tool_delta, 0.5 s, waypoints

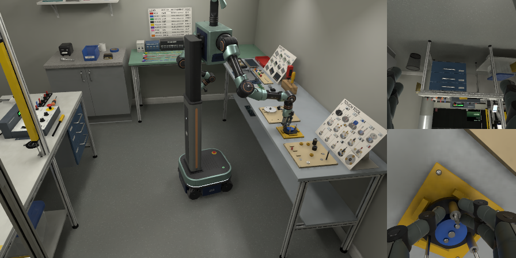R 663 1064 1712, 9 99 8, 70 -12 70, 18, tips 0 -17 145, 12 17 146, -12 19 146. L -24 1116 2349, -75 65 -13, 17 0 -99, 126, tips 0 75 145, 12 -74 147, -12 -74 147. Base. Camera 1964, 0 54 84, 100 1 0

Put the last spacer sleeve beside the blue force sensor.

R501505477500500500506t500496500i500503501m500501500 L500500500 B500500500
